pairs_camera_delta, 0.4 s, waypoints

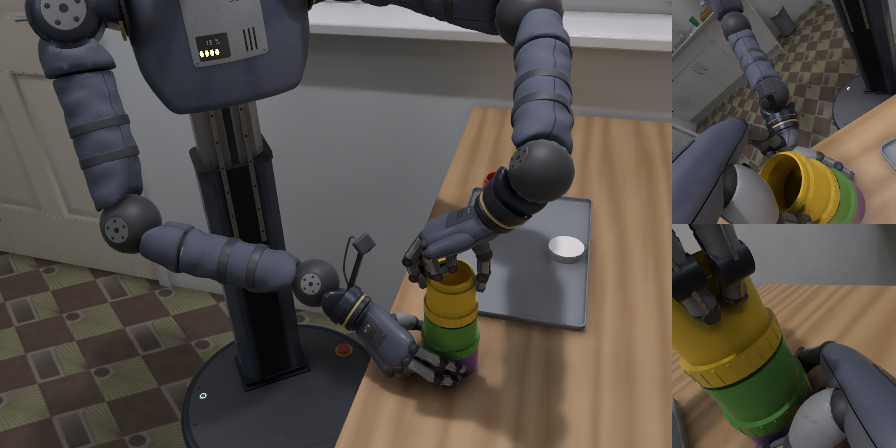R 166 190 1029, 87 28 40, 20 56 -80, 74, tips 15 2 125, 24 91 126, 6 91 125, -10 43 56, -22 42 51. L 157 76 948, 8 81 58, 95 12 -29, 60, tips 16 -7 124, 24 -81 125, 7 -82 125, -10 -43 56, -22 -42 51. Base. Camera 792, -8 -81 -59

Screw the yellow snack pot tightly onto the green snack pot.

R: position x=+0 y=+1 z=+0 rotation rx=-0.1 ry=-0.1 rz=-0.1 grip=-15 thumb thumb_x=-1 thumb_y=+30 thumb_z=-2 index index_x=-2 index_y=-16 index_z=+0 middle middle_x=-1 middle_y=-15 middle_z=-2 ring ring_x=+0 ring_y=+0 ring_z=+0 little little_x=+1 little_y=-1 little_z=+1 | L: position x=+1 y=+2 z=+3 rotation rx=+3.8 ry=+37.7 rz=+26.7 grip=-14 thumb thumb_x=+0 thumb_y=-32 thumb_z=-5 index index_x=-2 index_y=+15 index_z=-2 middle middle_x=+0 middle_y=+15 middle_z=-3 ring ring_x=+0 ring_y=+0 ring_z=+0 little little_x=+0 little_y=+0 little_z=+0 | base forward=+0 left=+0 turn_left=+0.0
